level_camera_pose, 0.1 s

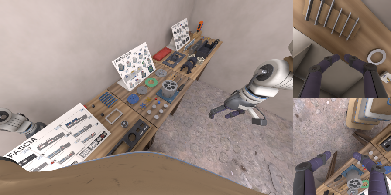R 322 395 182, 0 100 0, -100 0 -1, 50, tips 0 -34 146, 0 33 147. L -590 644 159, -1 100 0, -2 0 100, 9, tips 0 12 146, 0 -13 147. Base. Camera 727, 0 81 58, 100 0 0
R581599295500600500400500499050t500500500i500500500 L353661290499600500498500600009t500500500i500500500 B500500500

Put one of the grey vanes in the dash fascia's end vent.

L352661291499600500470500595009
